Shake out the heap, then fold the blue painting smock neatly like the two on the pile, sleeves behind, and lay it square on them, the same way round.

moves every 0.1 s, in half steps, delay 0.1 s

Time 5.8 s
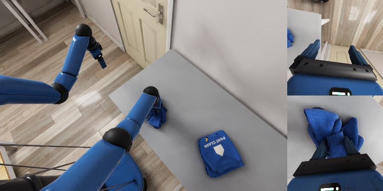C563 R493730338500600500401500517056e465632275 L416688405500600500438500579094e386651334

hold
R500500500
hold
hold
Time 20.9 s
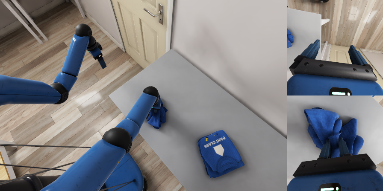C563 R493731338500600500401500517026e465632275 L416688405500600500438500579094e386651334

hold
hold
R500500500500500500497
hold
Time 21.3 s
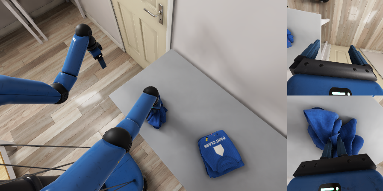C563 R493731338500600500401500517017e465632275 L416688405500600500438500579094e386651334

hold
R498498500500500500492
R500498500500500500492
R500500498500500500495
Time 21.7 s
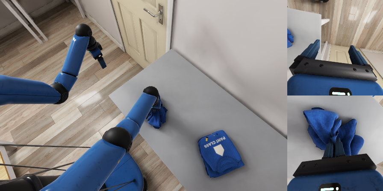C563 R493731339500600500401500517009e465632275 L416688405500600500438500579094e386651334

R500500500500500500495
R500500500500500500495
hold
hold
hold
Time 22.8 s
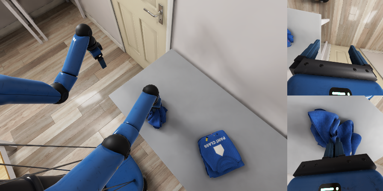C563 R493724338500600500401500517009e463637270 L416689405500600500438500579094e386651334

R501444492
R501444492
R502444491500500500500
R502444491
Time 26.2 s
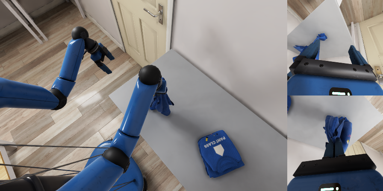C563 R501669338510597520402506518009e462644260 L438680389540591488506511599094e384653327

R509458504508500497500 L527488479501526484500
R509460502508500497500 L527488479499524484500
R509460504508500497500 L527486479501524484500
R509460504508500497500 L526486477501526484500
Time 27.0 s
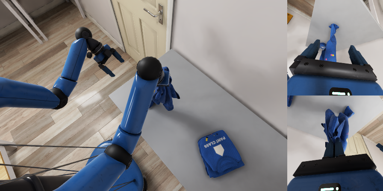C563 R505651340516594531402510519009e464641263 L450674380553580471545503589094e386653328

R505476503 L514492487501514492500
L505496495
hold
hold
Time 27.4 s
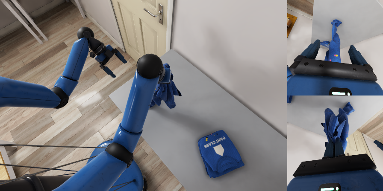C563 R506647341517593533402511519009e465640265 L453673377554577466553500585094e387653329

hold
hold
L498500500
hold
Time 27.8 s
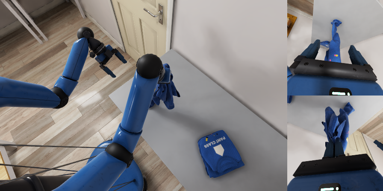C563 R506647341517593533402511519009e465640265 L453673377555577467552500585094e387653329

hold
hold
hold
hold
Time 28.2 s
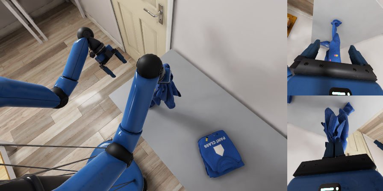C563 R506647341517593533402511519009e465640265 L453673377555577467552500585094e386653329

hold
hold
hold
hold
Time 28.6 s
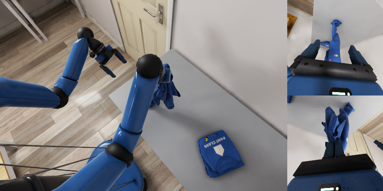C563 R506647341517593533402511519009e465640265 L453673377555577467552500585094e386653329

hold
hold
hold
hold
hold
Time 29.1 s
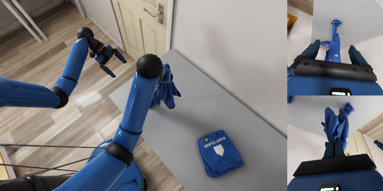C563 R506647341517593533402511519009e465640265 L453673377555577467552500585094e386653329

hold
hold
R504494499499486494500
R506490499496472489500
R506488501496468487500
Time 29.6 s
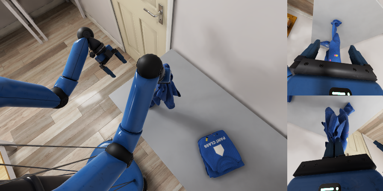C563 R506647341517593533402513515008e466640265 L453673377555577467552500585094e386653329

R506488501496468487500
R506488501496468487500
R506488499496468487500
R508488499496468487500
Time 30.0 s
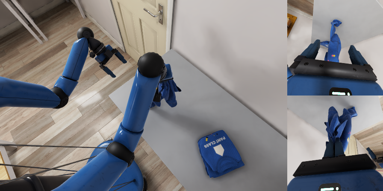C563 R508645341518592534403521493008e466639265 L453673377555577467552500585094e386653329

R508488501496466487500
R506488501496466487500
R506488499496468487500
R506488499496468487500
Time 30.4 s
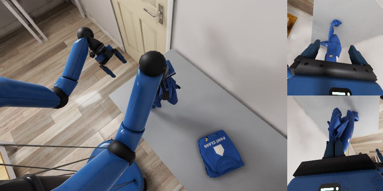C563 R509642341518592535412531465008e468638266 L453673377555577467552500585094e386653329

R506488501496468487500
R506488501496468487500
R506488501496468487500
R506488499496468487500
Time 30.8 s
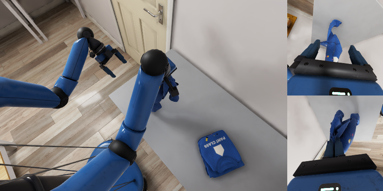C563 R511640341519591536426538444008e469637267 L453673377555577467552500585094e386653329

R504488499496468487500
R504488501496466487500
R506490501496470487500
R504494499497482492500
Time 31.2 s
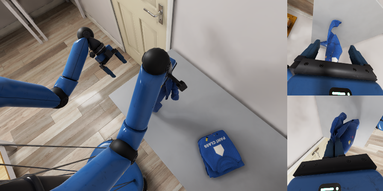C563 R512637341519591538447542426008e470636267 L453673377555577467552500585094e386653329

hold
hold
hold
hold
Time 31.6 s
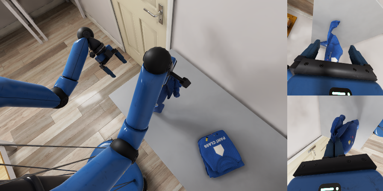C563 R513637341519591538454542422008e470636267 L453673377555577467552500585094e386653329

hold
hold
hold
hold
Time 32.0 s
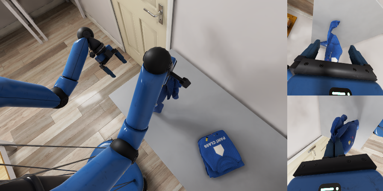C563 R513637341519591538454542422008e470636267 L453673377555577467552500585094e386653329

hold
hold
hold
hold
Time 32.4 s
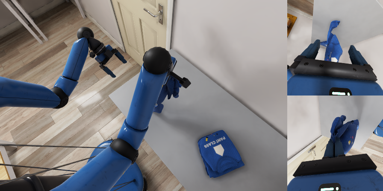C563 R513637341519591538454542422008e470636267 L453673377555577467552500585094e386653329

hold
hold
hold
hold
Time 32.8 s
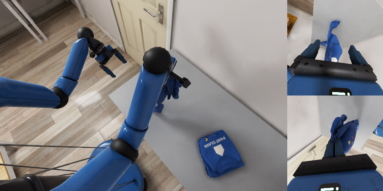C563 R513637341519591538454542422008e470636267 L453673377555577467552500585094e386653329

hold
hold
hold
hold
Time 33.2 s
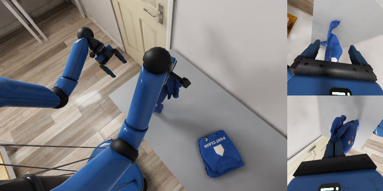C563 R513637341519591538454542422008e470636267 L453673377555577467552500585094e386653329

hold
hold
hold
hold
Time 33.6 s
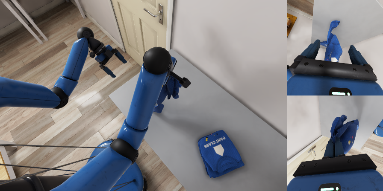C563 R513637341519591538454542422008e470636267 L453673377555577467552500585094e386653329

hold
hold
hold
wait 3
R502496498497486492500
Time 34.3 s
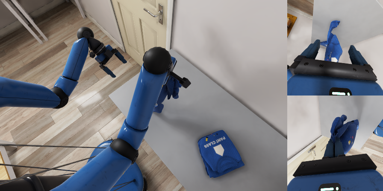C563 R513637341519591538454542422008e470636267 L453673377555577467552500585094e386653329

R504492499496472487500
R504490499496468487500
R506490499494470487500
R506492499493470485500
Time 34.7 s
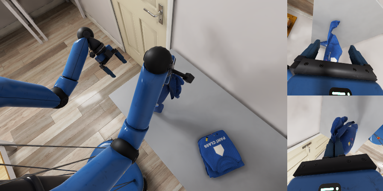C563 R514635341519590538474542413008e471636268 L453673377555577467552500585094e386653329

R504492499495468485500
R504490499496468487500
R506490499494470487500
R506492499493470485500
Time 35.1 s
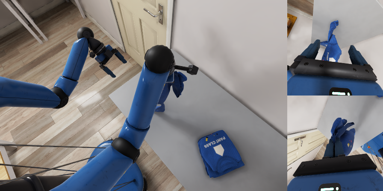C563 R515634341520590539499540408008e472635268 L453673377555577467552500585094e386653329

R504492499495468485500
R504490499496468487500
R504490499494470487500
R504492497493470485500
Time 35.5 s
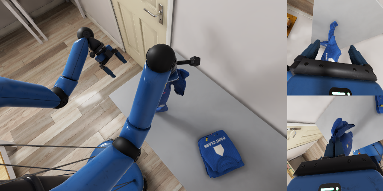C563 R516632341520590540525534409008e472634268 L453673377555577467552500585094e386653329

R504492499493470485500
R506492499496468487500
R506490499496468487500
R506490499494470487500
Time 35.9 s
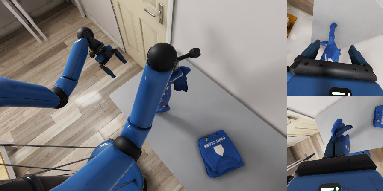C563 R517631341521589540549526417008e473633269 L453673377555577467552500585094e386653329

R504492499494472487500
R502494498496482491500
hold
hold
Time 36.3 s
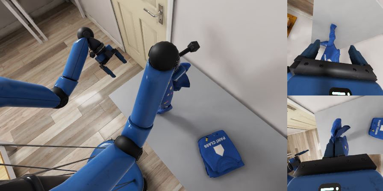C563 R518629341521589540564519425008e474633269 L453673377555577467552500585094e386653329

R500500500
hold
hold
hold
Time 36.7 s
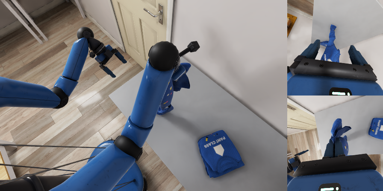C563 R518629341521589540564519425008e474633269 L453673377555577467552500585094e386653329

hold
hold
hold
hold
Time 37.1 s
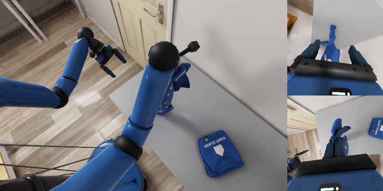C563 R518629341521589540564519425008e474633269 L453673377555577467552500585094e386653329

hold
hold
hold
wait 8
R484490501504494497500 L504502497495506493500
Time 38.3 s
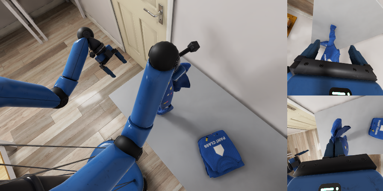C563 R518629341521589540564519425008e474633269 L453673377555577467552500585094e386653329

R470482501509490494500 L509506494490510488500
R466480502509490494500 L511508494487510486500
R466480504509490494500 L511506494487510486500
R466482504509488492500 L511506494487510486500
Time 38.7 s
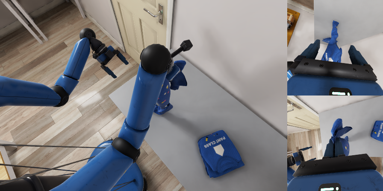C563 R512626341522586547569520430008e472635268 L455675376558569457558501581094e387652331

R466482502509488492500 L511506494489510486500
R466480502509490494500 L511506494489510486500
R466480502509490494500 L511508494487510486500
R468480504509488494500 L511508494487510486500
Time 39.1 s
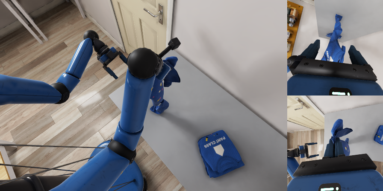C563 R505622342522581554575521438008e468637267 L457676375561558446565502576094e388651334

R466480504509488494500 L511506494489510486500
R466480502509490492500 L511506494490508488500
R466480502509490492500 L511506494490508488500
R466480502509488494500 L511506494487510486500
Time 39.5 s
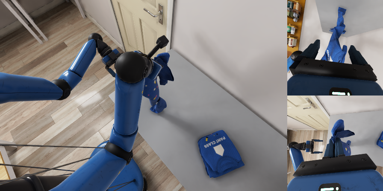C563 R498618343522576561581521445008e465639267 L460678374563546437570502571094e389649338

R466480502509488494500 L509506494487510486500
R466480502509490494500 L509506496489510486500
R468482504509490494500 L509506494490510488500
R480488502 L506502497493506493500
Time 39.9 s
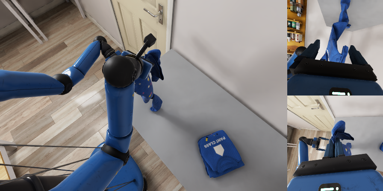C563 R491614343520571567586520452008e462640266 L462679373562535429575501566094e392646343

hold
hold
hold
L500500498
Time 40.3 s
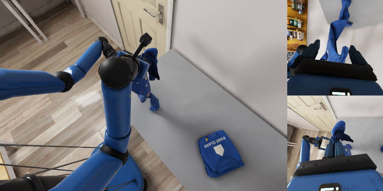C563 R488613344519570569587520455008e461640266 L463680372561530427577500564094e393644345

hold
hold
hold
hold
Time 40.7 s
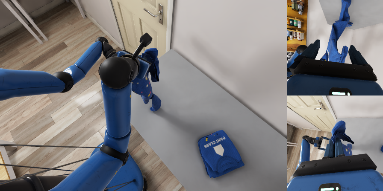C563 R489613344519570569587520455008e461640266 L463680372561531427577500564094e393644345

hold
hold
hold
hold
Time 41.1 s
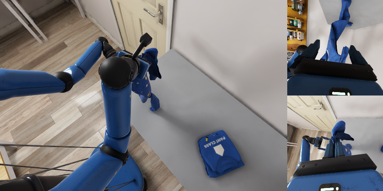C563 R489613344519570569587520455008e461640266 L463680372561531427577500564094e393644345

hold
hold
hold
hold
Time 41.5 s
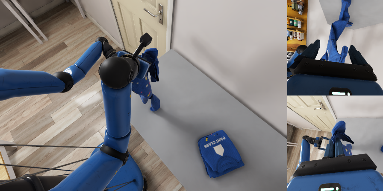C563 R489613344519570569587520455008e461640266 L463680372561531427577500564094e393644345

hold
hold
hold
hold
